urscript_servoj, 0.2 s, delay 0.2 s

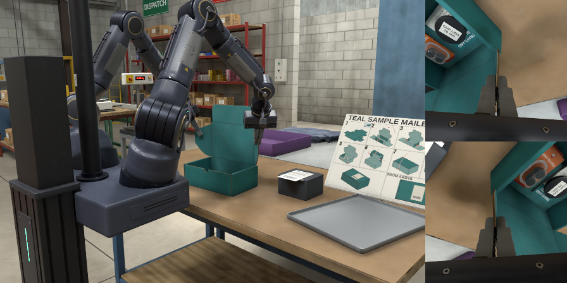R joints -35 42 -54 102 57 42 86, 537 -173 188, 33 33 -88, -71 71 0, 2. L joints -38 41 -46 103 51 35 96, 536 119 188, 33 -33 -88, 71 71 0, 2. Torso joints 564. Base. Camera -543 -927 443, 73 66 -19, 67 -74 -2
servoj([-0.6163, 0.7300, -0.9370, 1.7823, 0.9872, 0.7401, 1.5011]) # right
rq_move(250) # right
servoj([-0.6554, 0.7127, -0.7961, 1.7965, 0.8872, 0.6154, 1.6835]) # left
rq_move(250) # left
set_torso([0.564])
set_base([0.000, 0.000, 0.0000])

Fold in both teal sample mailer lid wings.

servoj([-0.7897, 0.7480, -1.0242, 1.8931, 1.0762, 0.5760, 1.7533]) # right
rq_move(255) # right
servoj([-0.8522, 0.7570, -0.9219, 1.8879, 0.9801, 0.4830, 1.9540]) # left
rq_move(255) # left
set_torso([0.563])
set_base([0.000, 0.000, 0.0005])
